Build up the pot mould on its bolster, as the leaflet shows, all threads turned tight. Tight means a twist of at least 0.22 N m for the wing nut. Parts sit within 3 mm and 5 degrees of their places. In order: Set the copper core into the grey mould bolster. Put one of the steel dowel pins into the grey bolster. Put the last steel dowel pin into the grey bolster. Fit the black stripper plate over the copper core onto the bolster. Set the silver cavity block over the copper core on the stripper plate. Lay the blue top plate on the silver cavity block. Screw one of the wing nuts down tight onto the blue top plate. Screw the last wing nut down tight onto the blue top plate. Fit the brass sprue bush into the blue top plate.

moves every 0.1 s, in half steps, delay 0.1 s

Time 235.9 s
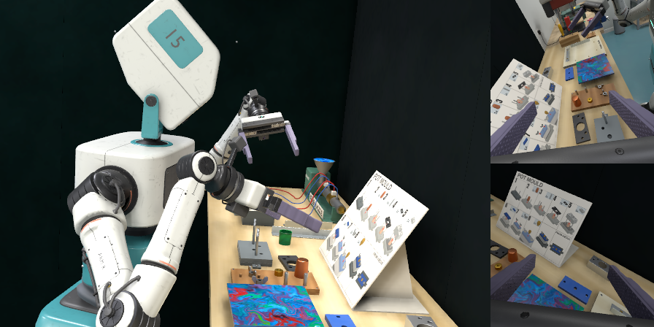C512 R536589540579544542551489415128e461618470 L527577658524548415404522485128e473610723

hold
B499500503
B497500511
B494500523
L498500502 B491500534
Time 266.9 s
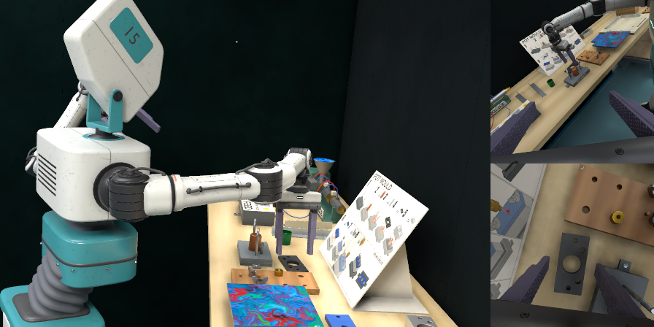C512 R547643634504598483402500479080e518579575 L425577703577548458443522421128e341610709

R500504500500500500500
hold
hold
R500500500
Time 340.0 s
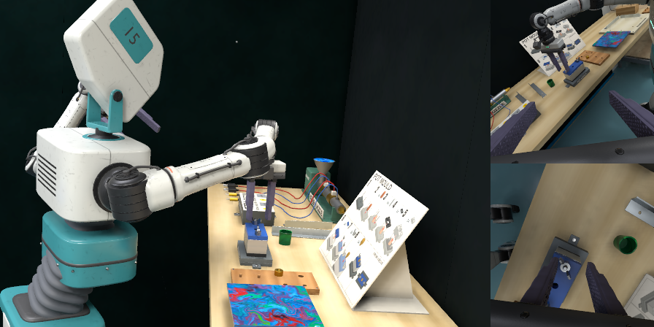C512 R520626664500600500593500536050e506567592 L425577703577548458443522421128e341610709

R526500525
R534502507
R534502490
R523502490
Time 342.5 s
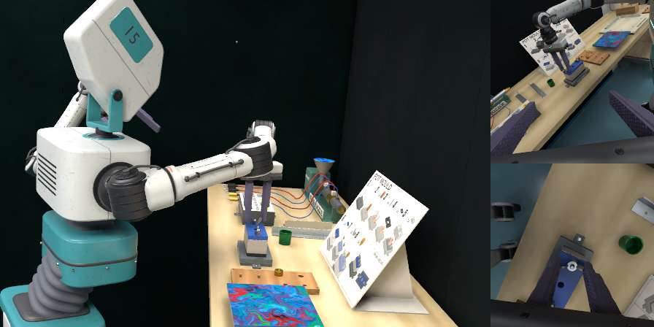C512 R518627659500600500592500538040e511566584 L425577703577548458443522421128e341610709

R500500500500524500490
R500500500500566500490
R500500500500596500500
R500500500500606500500
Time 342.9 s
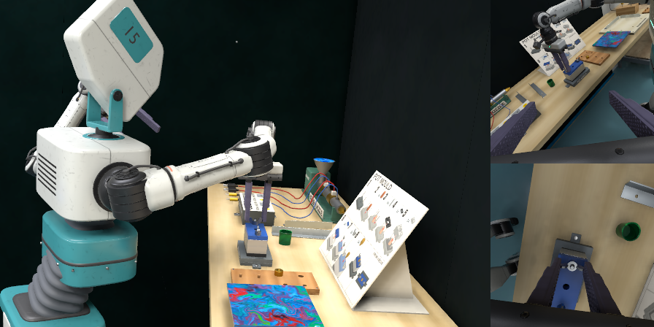C512 R518627659500600500600500497040e510565585 L425577703577548458443522421128e341610709

R500500500500606500500
R500500500500606500500
R500500500500608500500
R500500500500608500500
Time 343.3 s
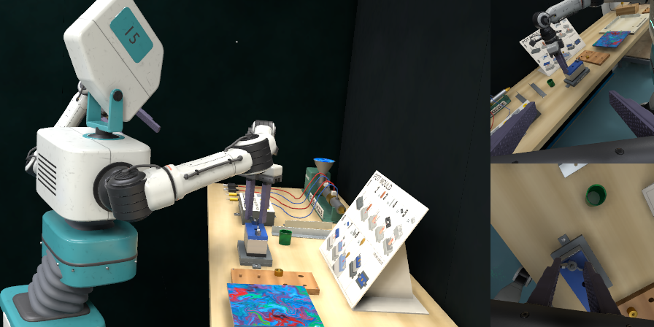C512 R518627659500600500567500426040e510563585 L425577703577548458443522421128e341610709

R500500500500606500500e494484497
R500500500500606500500
R500500500500584500500
R500500500500542500500
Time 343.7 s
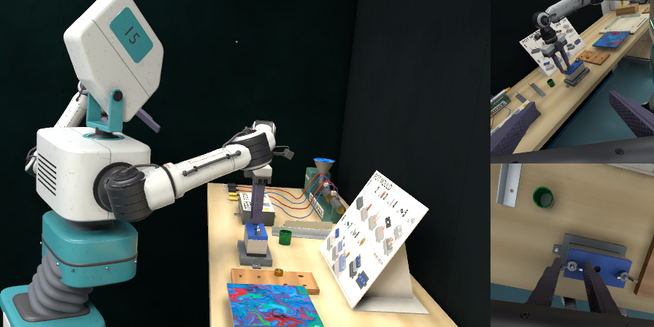C512 R518627659500600500501500400040e509561584 L425577703577548458443522421128e341610709

hold
hold
R500500500500504500512
hold
hold
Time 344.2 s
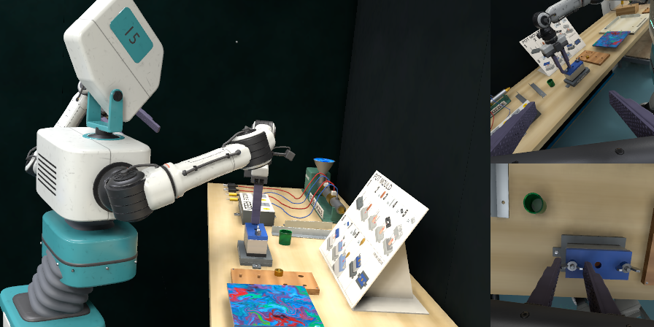C512 R518627659500600500497500400040e509561584 L425577703577548458443522421128e341610709

hold
R500498500
R500488500
R500474500500502500492
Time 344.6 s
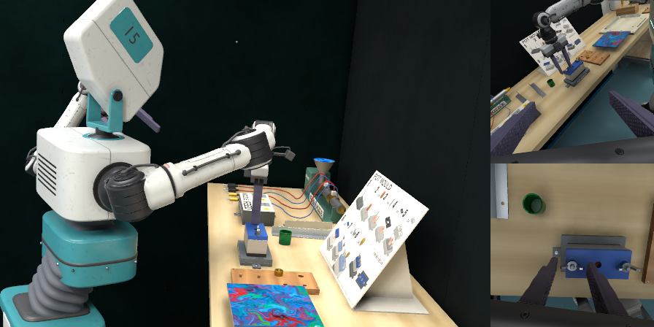C512 R518627659500600500495500400052e509560584 L425577703577548458443522421128e341610709

R503466489500506500500
R508464473500514500500
R516472447500520500500
R524484423500524500500
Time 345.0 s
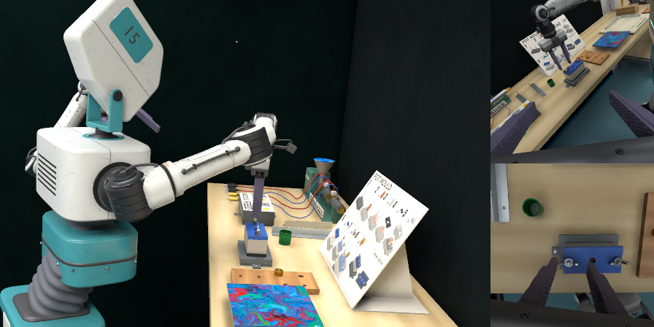C512 R519619655500600500488500401046e510556578 L425577703577548458443522421128e341610709

R529498408500526500500
R529504405499526501500
R528510406499526501500
R528514406499524501500
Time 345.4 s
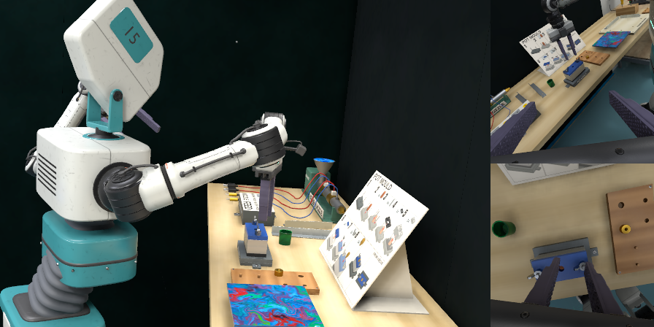C512 R525619635500600500469501405044e517555558 L425577703577548458443522421128e341610709

R528520406499524501500
R528526409499526501500
R524536420499526501500e501512428
R521546434497526500500
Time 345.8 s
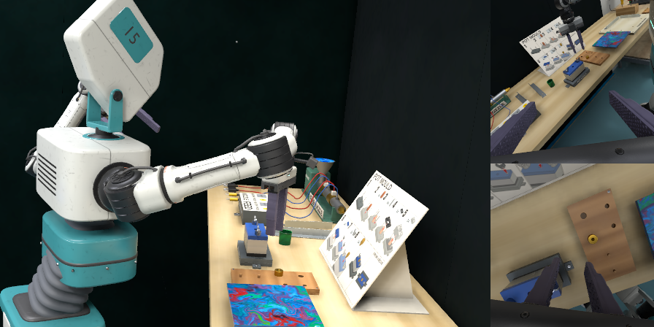C512 R531624615500600501451500413044e518557539 L425577703577548458443522421128e341610709

R516554453499524499500
R510558469500520500500
R506550483500514500500
R502536493499510501500
